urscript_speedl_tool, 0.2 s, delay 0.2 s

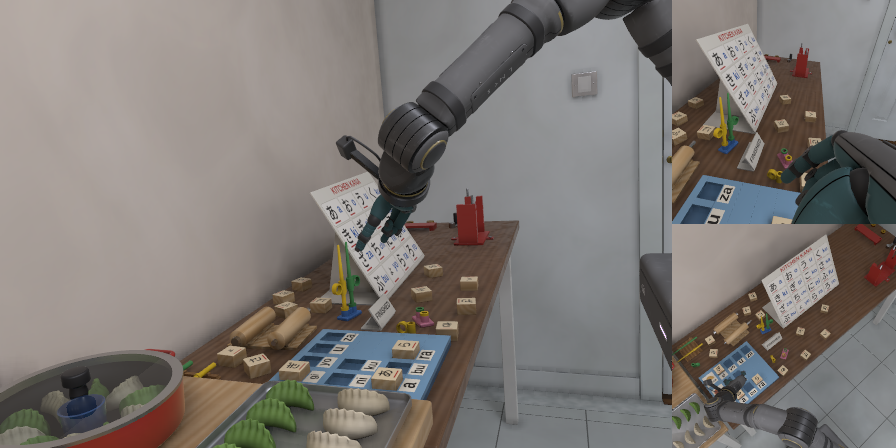R 39 169 779, -53 79 31, 57 6 82, 39, tips 13 4 104, 13 75 106, 6 36 62. Base. Camera 404, -2 18 98, 99 10 0

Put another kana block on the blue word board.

speedl(in_tool([0.001, -0.018, 0.060, -0.31, 0.20, 0.18]), a=5)
rq_move(133)
set_thumb([0.000, 0.000, 0.000])
set_index([0.000, 0.000, 0.000])
set_middle([0.000, 0.000, 0.000])
set_base([0.000, 0.000, 0.00])
